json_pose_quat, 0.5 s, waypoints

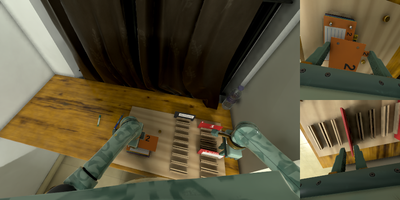R 256 -371 874, 0 1 -100, 95 -30 0, 20. L 363 32 852, 17 -9 -98, 93 -33 19, 90. Base. Camera 96 -7 1541, 60 -5 -80, -9 -100 0
{"right": {"position": [0.256, -0.371, 0.874], "rotation": [0.002, -0.808, -0.590, -0.001], "gripper": 0.020}, "left": {"position": [0.363, 0.032, 0.852], "rotation": [0.087, 0.813, 0.574, 0.045], "gripper": 0.090}, "base": [0.000, 0.000, 0.000]}

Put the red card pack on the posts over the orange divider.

{"right": {"position": [0.255, -0.371, 0.874], "rotation": [0.002, -0.808, -0.589, 0.000]}, "left": {"position": [0.354, 0.052, 0.835], "rotation": [0.003, 0.809, 0.587, 0.002], "gripper": 0.087}}
